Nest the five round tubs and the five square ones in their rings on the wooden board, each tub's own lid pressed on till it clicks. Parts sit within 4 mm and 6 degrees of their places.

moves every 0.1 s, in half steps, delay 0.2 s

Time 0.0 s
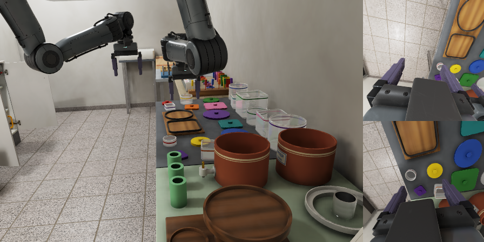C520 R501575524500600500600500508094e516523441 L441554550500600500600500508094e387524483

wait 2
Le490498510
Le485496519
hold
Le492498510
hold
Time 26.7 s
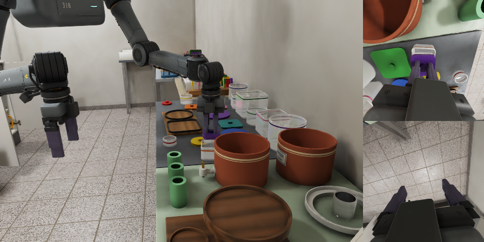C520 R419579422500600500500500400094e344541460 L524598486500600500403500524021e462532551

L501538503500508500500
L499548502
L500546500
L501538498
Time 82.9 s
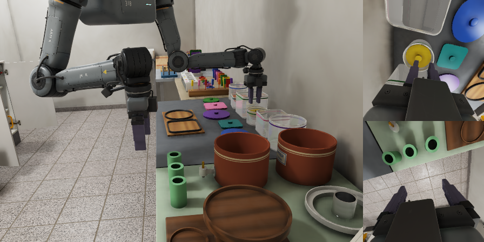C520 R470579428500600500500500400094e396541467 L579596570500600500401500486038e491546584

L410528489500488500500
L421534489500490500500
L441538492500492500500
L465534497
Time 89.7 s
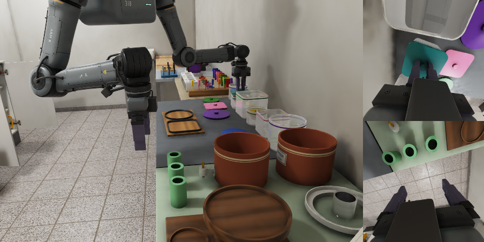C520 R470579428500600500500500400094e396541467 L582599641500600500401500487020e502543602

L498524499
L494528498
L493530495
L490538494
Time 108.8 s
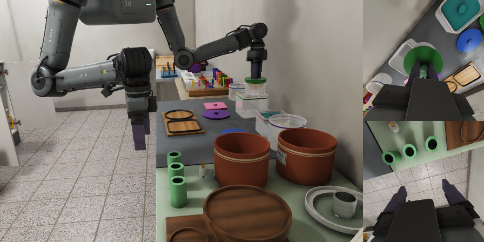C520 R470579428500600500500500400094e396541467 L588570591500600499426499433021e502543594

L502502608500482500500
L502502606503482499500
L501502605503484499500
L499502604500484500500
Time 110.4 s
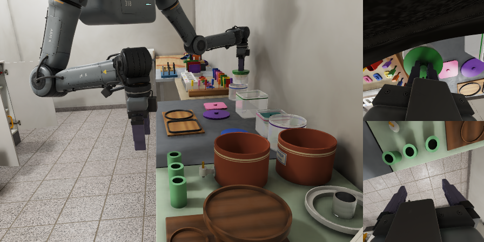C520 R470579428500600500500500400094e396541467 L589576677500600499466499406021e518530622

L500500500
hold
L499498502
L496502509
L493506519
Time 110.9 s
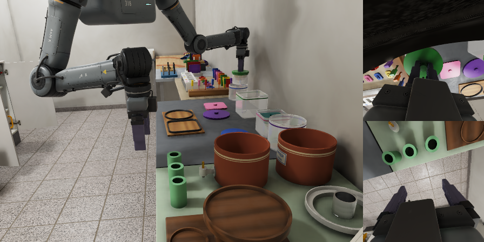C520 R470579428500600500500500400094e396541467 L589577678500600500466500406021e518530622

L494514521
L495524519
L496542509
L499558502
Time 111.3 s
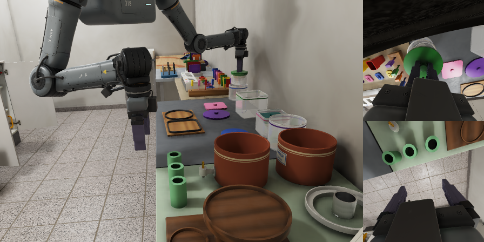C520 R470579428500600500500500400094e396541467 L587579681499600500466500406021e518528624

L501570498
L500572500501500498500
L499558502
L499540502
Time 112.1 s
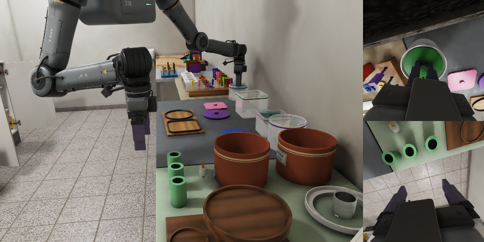C520 R470579428500600500500500400094e396541467 L587602682500600500466500406021e520527624

L500500500500500500506
hold
hold
hold
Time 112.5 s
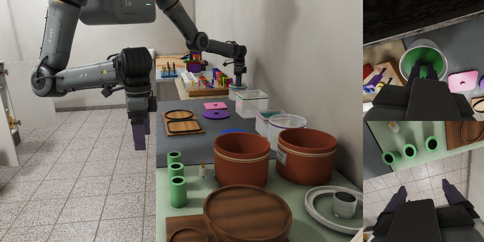C520 R470579428500600500500500400094e396541467 L587602682500600500466500406022e520527624

hold
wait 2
L500488500
L501474498
L498458493500502500500
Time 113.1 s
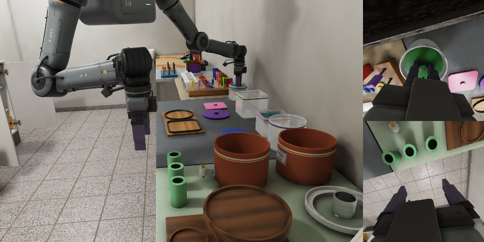C520 R470579428500600500500500400094e396541467 L587602682500600500466500406027e520527624

L496448483500506500511
L486460463500514500500
L477482442499524502500
L468504428499532502500
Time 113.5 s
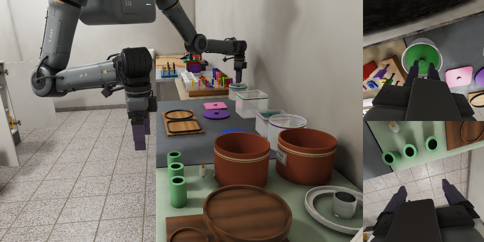C520 R470579428500600500500500400094e396541467 L586591678501600500461501408027e515532620

L460516425500536500500
L451520426500536500500
L445522432498536499500
L438526438497534501500
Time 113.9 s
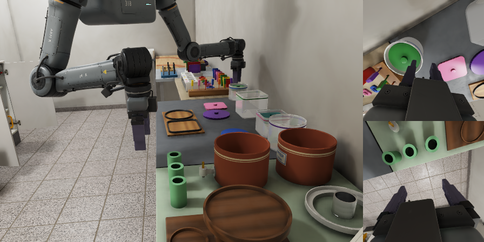C520 R470579428500600500500500400094e396541467 L577594662500600501439501421038e503541609

L432532444499534502500
L425534450500536500500
L422534457500536500500
L425534467500532500500
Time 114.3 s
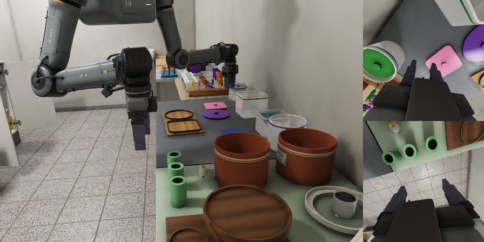C520 R470579428500600500500500400094e396541467 L562600649500600500419500441038e488546596

L434532477500528500500
L451526488499520502500
L472518494499512502500
L490508498
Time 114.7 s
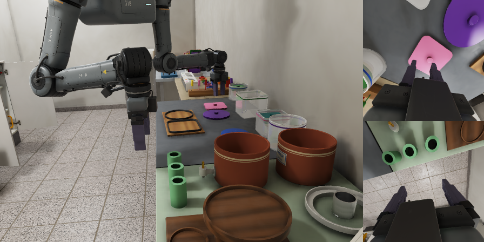C520 R470579428500600500500500400094e396541467 L547607643500600500409500459038e476547588

L498502499
hold
hold
L500510500
L500524500
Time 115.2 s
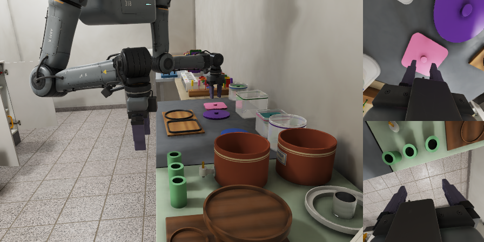C520 R470579428500600500500500400094e396541467 L546608643500600500408500461038e475547588

L500538500
L500546500
L499538502
L500526500e501500496
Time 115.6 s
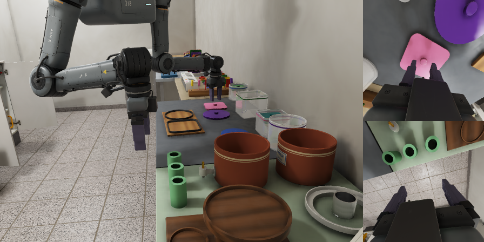C520 R470579428500600500500500400094e396541467 L546616643499600500408500461038e475547590

L501512498e501500492
L501504496e499500497
Le497500501
L499500502500500500478
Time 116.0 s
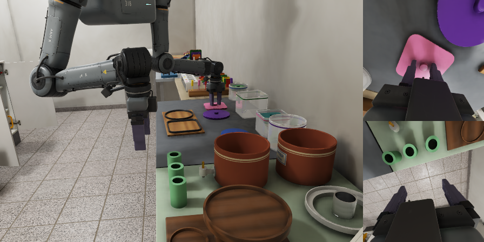C520 R470579428500600500500500400094e396541467 L546619643500600500408500461038e475547590

hold
hold
hold
hold
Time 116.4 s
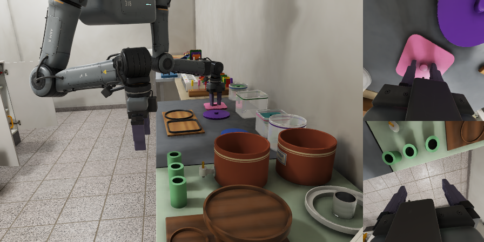C520 R470579428500600500500500400094e396541467 L546619643500600500408500461037e475547590

hold
hold
L500500500500500500494
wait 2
L500488500
L500472500
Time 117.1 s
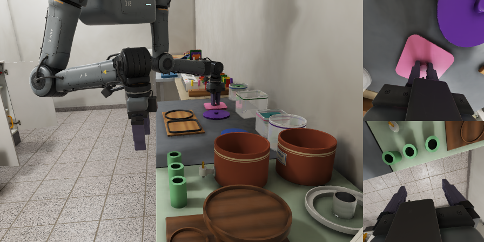C520 R470579428500600500500500400094e396541467 L546619643500600500408500461020e475547590

L502448494
L508426486
L514412473
L518408464
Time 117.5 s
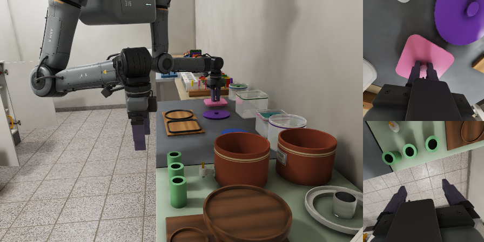C520 R470579428500600500500500400094e396541467 L547608642500600500408500461020e474547587

L519414462
L519426462
L521454457
L526480448
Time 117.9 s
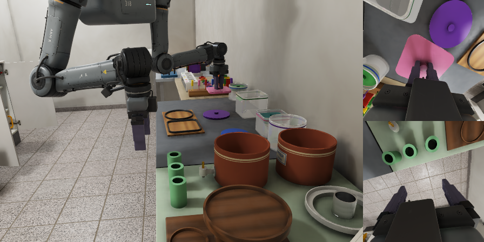C520 R470579428500600500500500400094e396541467 L551588632500600500408500461020e475547585

L532494433
L540496417
L546498406
L547498405
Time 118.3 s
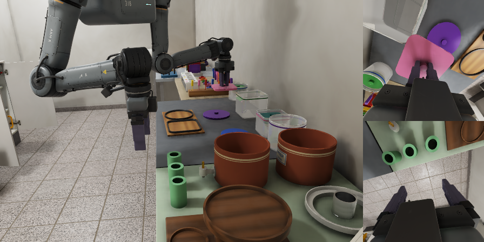C520 R470579428500600500500500400094e396541467 L558586619500600500408500461020e475547586

L547496405
L548496403
L548496403
L547496405
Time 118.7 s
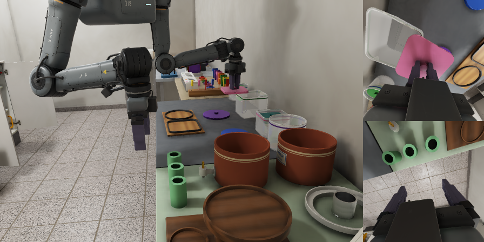C520 R470579428500600500500500400094e396541467 L568586597499600501408500461020e480547588

L547498405
L547498405
L547496405
L545496404
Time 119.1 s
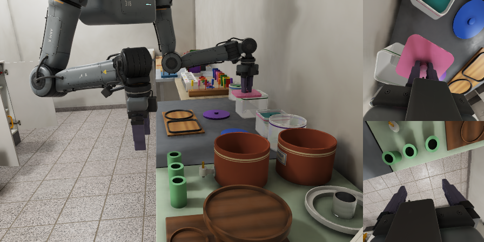C520 R470579428500600500500500400094e396541467 L579585576499600501408500461020e491546586

L546496402
L547496405
L546496408
L542498411
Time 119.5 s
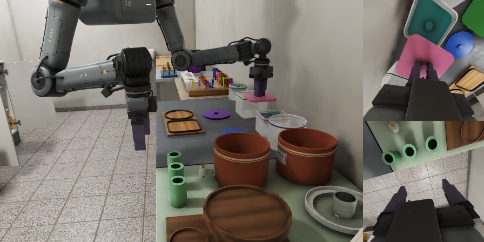C520 R470579428500600500500500400094e396541467 L591585552499600501408500461020e504542581

L539508421
L531516435
L522516455
L513512471
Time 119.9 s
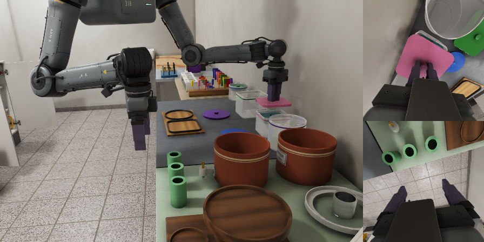C520 R470579428500600500500500400094e396541467 L598586537499600500408500461020e515536573

L505506487
L501502496
hold
hold
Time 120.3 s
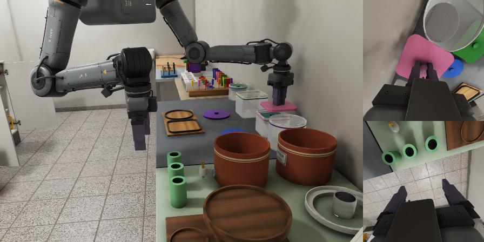C520 R470579428500600500500500400094e396541467 L600588533500600500408500461020e518535571

L494500510
L487506518
L484520524
L486528520
L491528512
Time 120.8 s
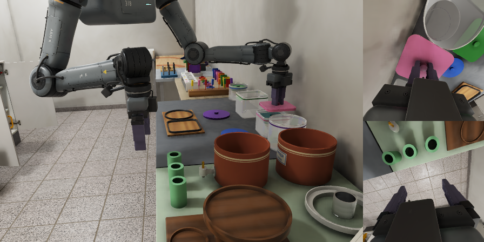C520 R470579428500600500500500400094e396541467 L597590536500600500408500461020e515537573

L496526505
L499524502
L500524500
L497524501
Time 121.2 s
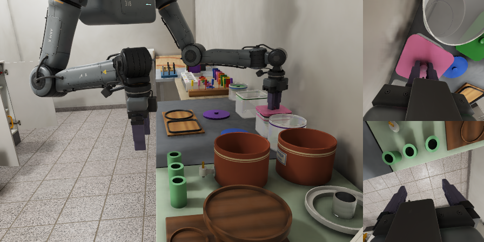C520 R470579428500600500500500400094e396541467 L596596538500600500408500461020e513538574

L494528504
L490536505
L485542507
L485546507500500500500
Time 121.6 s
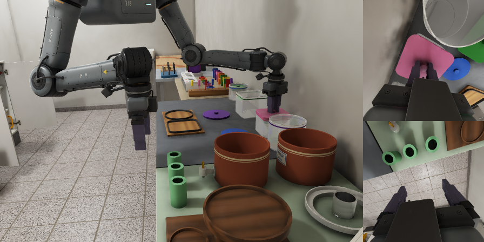C520 R471579428500600500500500400094e396541467 L596598538500600500408500461021e513538574

L482550508
hold
hold
hold
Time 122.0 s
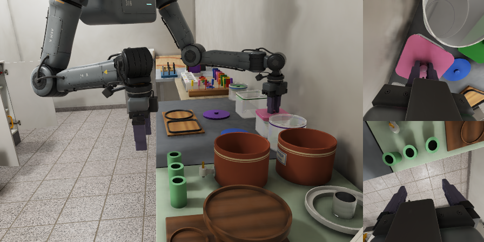C520 R471579428500600500499500400094e396541467 L596598538501600499408500461021e512538574

L487540506
L490528505
L495514502
L500498500
L500480500
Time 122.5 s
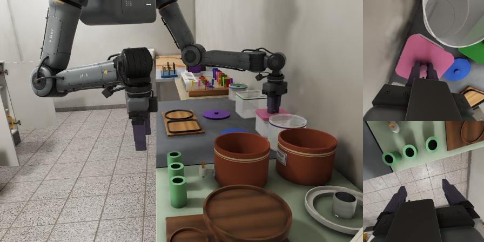C520 R470579428500600500500500400094e396542467 L596598538500600500408500461021e513538574

L502460501
L503438499
L503418499
L500406500
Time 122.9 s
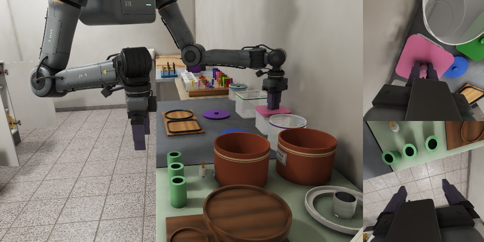C520 R470578428500600500500500400094e396542467 L596590538500600500408500461021e513538574

L500402500
L501412503
L500430511
L500458528
